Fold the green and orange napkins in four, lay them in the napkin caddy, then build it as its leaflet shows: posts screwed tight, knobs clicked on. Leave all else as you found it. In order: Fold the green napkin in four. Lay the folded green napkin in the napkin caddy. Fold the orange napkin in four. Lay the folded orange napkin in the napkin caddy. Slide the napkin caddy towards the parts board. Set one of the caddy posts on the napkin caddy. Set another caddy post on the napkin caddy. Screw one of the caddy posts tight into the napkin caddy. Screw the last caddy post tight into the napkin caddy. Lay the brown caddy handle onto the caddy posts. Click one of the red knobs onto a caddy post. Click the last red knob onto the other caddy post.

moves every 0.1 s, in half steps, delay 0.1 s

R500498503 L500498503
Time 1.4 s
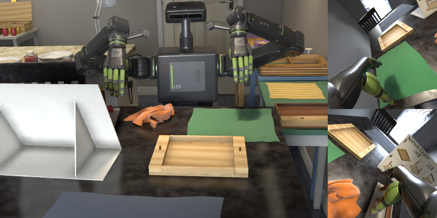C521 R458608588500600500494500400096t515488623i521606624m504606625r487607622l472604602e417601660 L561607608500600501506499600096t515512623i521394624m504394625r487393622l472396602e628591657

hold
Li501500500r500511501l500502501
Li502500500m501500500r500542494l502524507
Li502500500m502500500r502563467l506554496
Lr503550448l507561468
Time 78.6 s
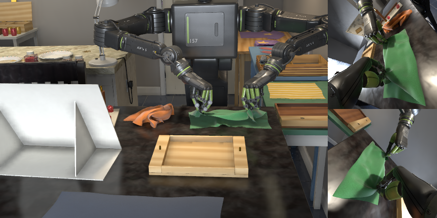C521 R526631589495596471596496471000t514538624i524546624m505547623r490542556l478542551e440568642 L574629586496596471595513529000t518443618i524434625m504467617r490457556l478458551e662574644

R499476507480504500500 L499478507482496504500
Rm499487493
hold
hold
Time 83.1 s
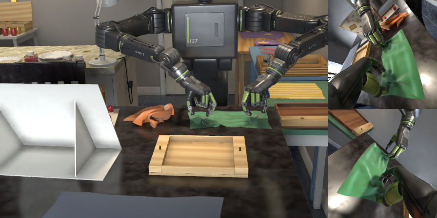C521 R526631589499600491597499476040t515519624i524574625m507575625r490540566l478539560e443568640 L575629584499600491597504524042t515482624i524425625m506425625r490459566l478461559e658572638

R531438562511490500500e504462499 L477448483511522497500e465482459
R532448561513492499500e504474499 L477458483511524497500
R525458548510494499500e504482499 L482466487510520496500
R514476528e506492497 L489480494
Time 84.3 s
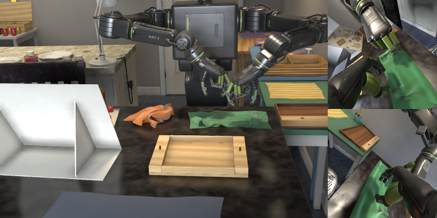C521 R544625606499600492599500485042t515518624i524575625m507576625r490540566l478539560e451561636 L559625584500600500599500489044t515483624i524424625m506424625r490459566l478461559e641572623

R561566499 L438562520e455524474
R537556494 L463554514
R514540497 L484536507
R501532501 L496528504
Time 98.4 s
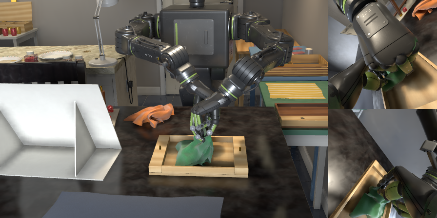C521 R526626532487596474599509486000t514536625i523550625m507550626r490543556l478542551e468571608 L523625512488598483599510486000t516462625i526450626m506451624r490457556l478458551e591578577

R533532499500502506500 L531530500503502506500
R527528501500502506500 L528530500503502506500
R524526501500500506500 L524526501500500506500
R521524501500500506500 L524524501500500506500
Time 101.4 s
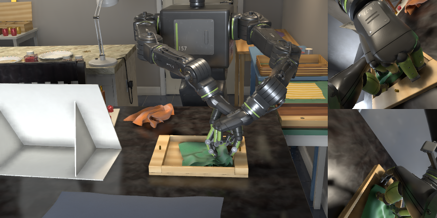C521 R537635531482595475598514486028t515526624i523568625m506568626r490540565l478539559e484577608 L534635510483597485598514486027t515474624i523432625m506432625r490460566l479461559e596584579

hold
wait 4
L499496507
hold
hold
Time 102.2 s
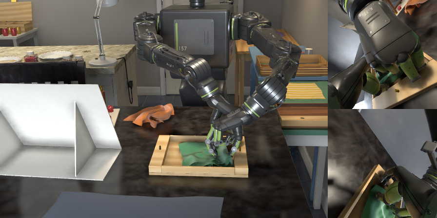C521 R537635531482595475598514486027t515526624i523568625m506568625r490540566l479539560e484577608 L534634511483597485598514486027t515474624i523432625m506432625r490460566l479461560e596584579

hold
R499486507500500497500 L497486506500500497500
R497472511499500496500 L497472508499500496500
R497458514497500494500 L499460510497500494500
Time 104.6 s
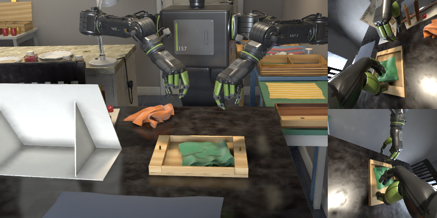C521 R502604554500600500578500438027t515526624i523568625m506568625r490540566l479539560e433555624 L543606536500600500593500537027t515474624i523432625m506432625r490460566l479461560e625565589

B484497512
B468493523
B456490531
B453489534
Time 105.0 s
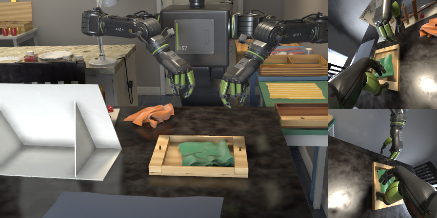C521 R509605561500600501581500442027t515526624i523568625m506568625r490540566l479539560e435555628 L550607545500600501591499541027t515474624i523432625m506432625r490460566l479461560e630565599

B456490531
B467493523
B485497511
hold
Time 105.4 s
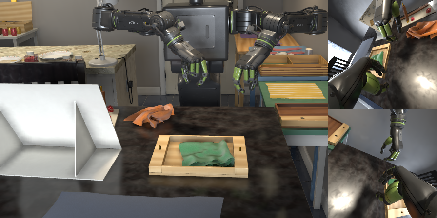C521 R520602580500600499586500449027t515526624i523568625m506568625r490540566l479539560e442556638 L562605568500600499587501549027t515474624i523432625m506432625r490460566l479461560e637565628

R497508483
hold
hold
L501488518
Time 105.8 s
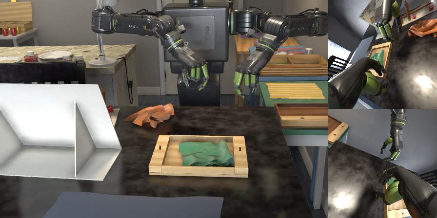C521 R520604576500600501586500448027t515526624i523568625m506568625r490540566l479539560e442555638 L562607563500600500587500548027t515474624i523432625m506432625r490460566l479461560e637565627

hold
hold
hold
hold
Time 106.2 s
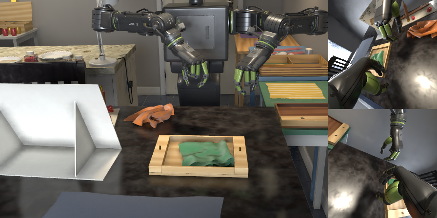C521 R520604578500600500586500448027t515526624i523568625m506568625r490540566l479539560e442555638 L562606565500600500587500549027t515474624i523432625m506432625r490460566l479461560e638565627

R477502520500498500500t500496500i500504500m500505500 L483500517500506500500t500505500i500496500m500496500
R453506541500496500500t500492500i500508500m500508500 L467498538500510500500t500509500i500492500m500492500
R432510556499494499500 L452498554500516500500
R419514566500492500500e426514554 L442502561500520500500t500504500
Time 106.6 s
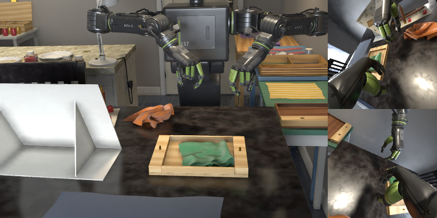C521 R514605582500600500587500450038t515520624i523574625m506574625r490540566l479539560e436556641 L558607569500600500590500544039t515480624i523426625m506426625r490460566l479461560e637565627

R415516568500490500500e426514562 L438506562500520500500
R416516566500490500500e431520566 L440506562500520500500
R419518563501490501500e438522568 L442506563500520500500
R423520559501490501500e446522568 L440506565500520500500
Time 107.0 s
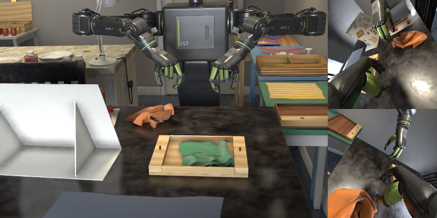C521 R493609598500600499590499457043t515518624i523576625m506576625r490540566l479539560e417561658 L544608584500600500596500528043t515483624i523424625m506424625r490460566l479461560e633565624

R432524554501492501500e456520564 L438506568501518501500
R440526545500492500500 L433506572501518501500e465494479
R448526535501492499500 L431508575500516500500
R453530527503492500500 L429510576500514500500
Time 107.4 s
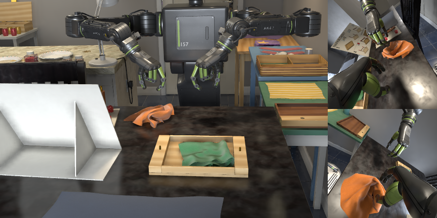C521 R480615608501600499593499463043t515518624i523576625m506576625r490540566l479539560e408565671 L529610599500600500599500515043t515483624i523424625m506424625r490460566l479461560e626564620

R459534524501492501500 L428514578500514500500
R462532521500494500500 L429512576500514503500
R469526520500494500500 L440510568500512503500
R476520515 L456506552500510500500e453492484
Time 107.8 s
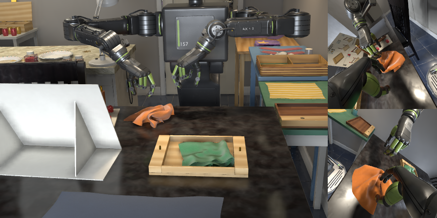C521 R471622612501600500595499468043t515518624i523576625m506576625r490540566l479539560e405569678 L514613614500600500600500505043t515483624i523424625m506424625r490460566l479461560e614565614

R489510508 L477502531
hold
hold
hold
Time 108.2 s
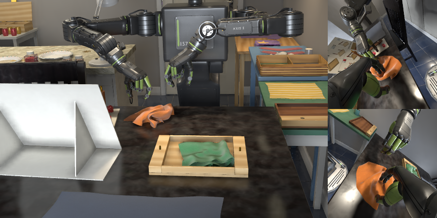C521 R469624613501600500595499468043t515518624i523576625m506576625r490540566l479539560e404570680 L511614618500600500600500503043t515483624i523424625m506424625r490460566l479461560e611563613

L501498501
hold
hold
R504498501
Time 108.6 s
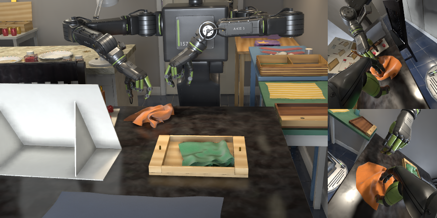C521 R470624613500600500595500468043t515518624i523576625m506576625r490540566l479539560e404570680 L511614618500600500600500503043t515483624i523424625m506424625r490460566l479461560e611563613

hold
hold
hold
hold
R499518499
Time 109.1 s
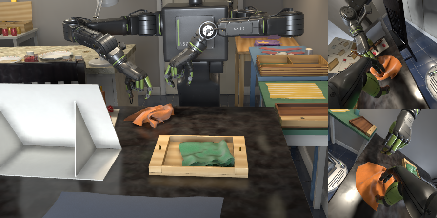C521 R470624613500600500595500468043t515518624i523576625m506576625r490540566l479539560e405570680 L511614618500600500600500503043t515483624i523424625m506424625r490460566l479461560e611563613

R493540496
R493550496
R494546497
R499538499
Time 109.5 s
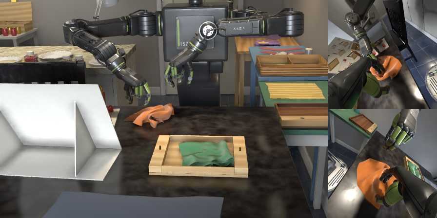C521 R468631612500600500595500468043t515518624i523576625m506576625r490540566l479539560e405572679 L511614618500600500600500503043t515483624i523424625m506424625r490460566l479461560e611563613

R501532501
R503528503
R503526503
R503522500
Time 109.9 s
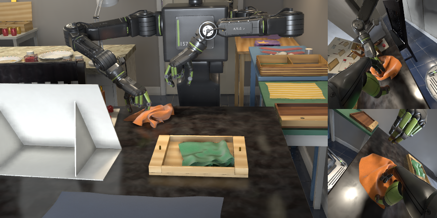C521 R468640612500600500595500468043t515518624i523576625m506576625r490540566l479539560e405576678 L511614618500600500600500503043t515483624i523424625m506424625r490460566l479461560e611563613

R501518501
Re501498496
hold
R501510501500498500500i501500500
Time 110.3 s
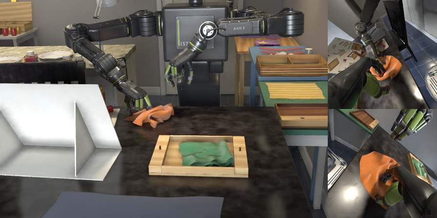C521 R468642612500600500595500468043t515517624i523576625m506576625r490540566l479539560e405576677 L511614618500600500600500503043t515483624i523424625m506424625r490460566l479461560e611563613

hold
Rt499501501
Rt499505500i500495500m500496500
hold
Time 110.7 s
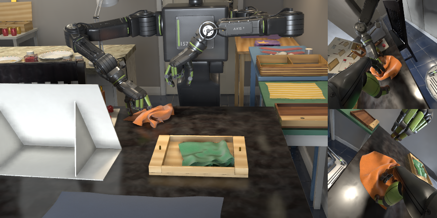C521 R468642612500600500595500468043t516517624i524576625m506575625r490540566l479539560e406576677 L511614618500600500600500503043t515483624i523424625m506424625r490460566l479461560e611563613

Rt499505500m500495500
Ri500496500m500496500
Ri500496500m500496500
Rt499500500i500496500m500495500
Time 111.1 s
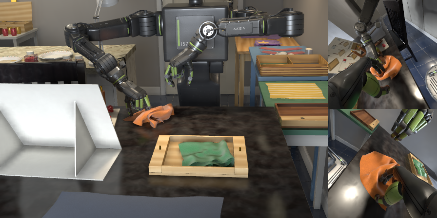C521 R468642612499600500595500469036t516518624i524570625m506569625r490540566l479539560e406575677 L511614618500600500600500503043t515483624i523424625m506424625r490460566l479461560e611563613

Ri500496500m500496500
Ri500496500m500495500
Rt499500500i500496500m500495500
Ri500496500m500495500
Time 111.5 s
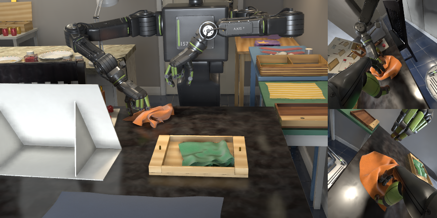C521 R468642612500600500595500469032t516517624i524565625m506563625r490540566l479539560e406575677 L511614618500600500600500503043t515483624i523424625m506424625r490460566l479461560e611563613

Ri500496500m500495500
Ri500496500m500495500
Ri500496500m500495500
Ri500496500m500495500
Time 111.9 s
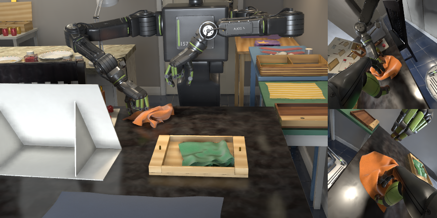C521 R468642612500600500595500469027t516517624i524561625m506557625r490540566l479539560e406576677 L511614618500600500600500503043t515483624i523424625m506424625r490460566l479461560e611563613

Ri500496500m500495500
Ri500496500m500495500
Ri500496500m500495500
Ri500496500m500495500
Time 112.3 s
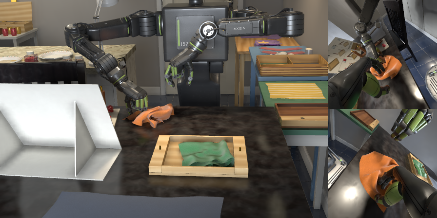C521 R468642612500600500595500469021t516517624i524556625m506551625r490540566l479539560e406576677 L511614618500600500600500503043t515483624i523424625m506424625r490460566l479461560e611563613

Ri500496500m500496500
Ri500496500
Ri500496500
Ri500496500
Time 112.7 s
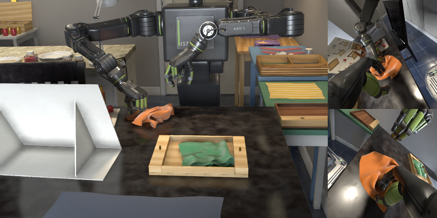C521 R468642612500600500595500469017t516517624i524551625m506547625r490540566l479539560e406576677 L511614618500600500600500503043t515483624i523424625m506424625r490460566l479461560e611563613

Ri500496499
Rt500518498i498496498m499494497r500500499l500500499
Rt501530493i496491496m498489494r500500497l500500497
Rt503539487i496488494m498486491
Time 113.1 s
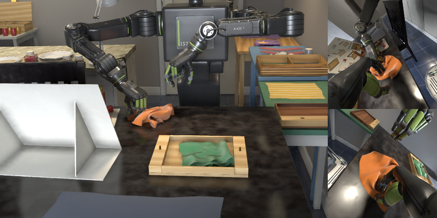C521 R468642612499600500595501469006t515523624i523545624m506543623r490540565l479539559e406575677 L511614618500600500600500503043t515483624i523424625m506424625r490460566l479461560e611563613

Rt503529489i497488495r500500497l501500497
Rt503528489i497487494r500500497l501501498
Rt503529489l501501498
Rt503530488i496487493r500500497l500500498
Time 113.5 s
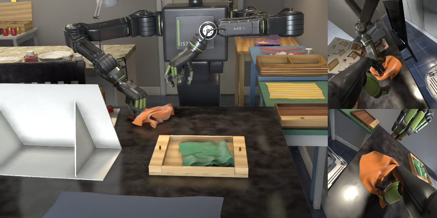C521 R468642612500600500595500469000t516531623i521544623m505540622r490540561l479540555e406576677 L511614618500600500600500503043t515483624i523424625m506424625r490460566l479461560e611563613

Rl500500498
Rt503530487i495487493r500501497l500500498
Ri495487493l500501498
R503506506r500501498
R501498504l500501499 L499504504
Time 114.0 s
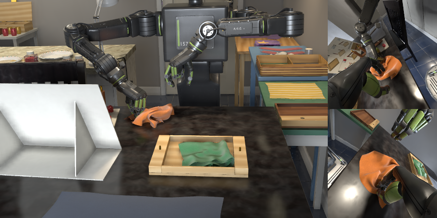C521 R468642611500600499595500469000t517533623i523544624m505540622r490541558l479540553e406576677 L511614618500600500600500503043t515483624i523424625m506424625r490460566l479461560e611563613

R501486501r499501499l500501499 L493510507
R500472497r499501499 L487514513
R499460496 L484516516
R499458493r500501499 L482518518
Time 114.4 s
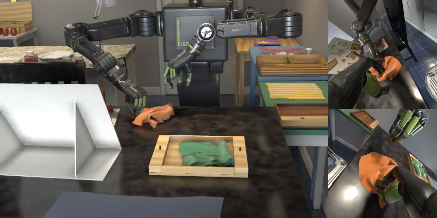C521 R468639611500600500595500469000t517533623i522545624m505540622r490542557l478542551e405574678 L509616619500600500600500503043t515483624i523424625m506424625r490460566l479461560e608565612

R499462490 L480518517
R499464484 L479518515
R499468479 L477516517
R499472479 L479514515
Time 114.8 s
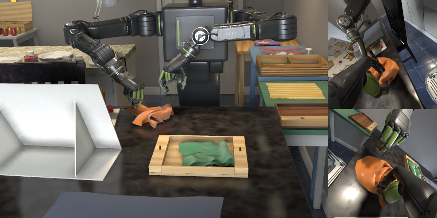C521 R467631608500600500595500469000t517533623i522545624m505540622r490543556l478542551e406572676 L504621623500600500600500503043t515483624i523424625m506424625r490460566l479461560e602567611

R500478486 L484510513
R500486494 L494504508
hold
hold
